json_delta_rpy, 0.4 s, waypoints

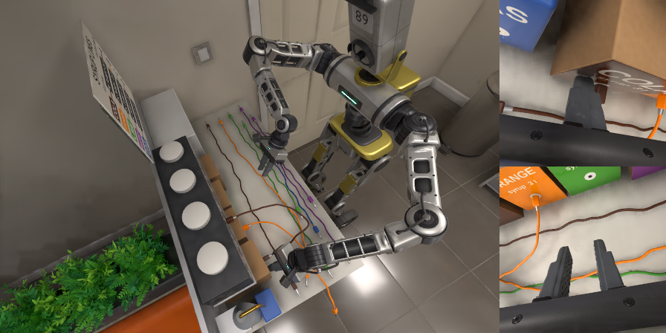R 479 5 1027, 58 13 -80, -2 -98 -18, 27. L 626 310 931, 56 -27 -78, 1 -94 34, 0. Base. Camera 660 432 1821, -16 -50 -85, -88 47 -12

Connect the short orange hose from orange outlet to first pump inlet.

{"right": {"position": {"x": 1.0, "y": 0.0, "z": -0.6}, "rotation": {"roll": 0.2, "pitch": -0.1, "yaw": 0.0}}, "left": {"position": {"x": 13.6, "y": 5.1, "z": 1.8}, "rotation": {"roll": 0.1, "pitch": -0.6, "yaw": -0.1}}, "base": {"forward": 0.1, "left": 0.0, "turn_left": 0.0}}
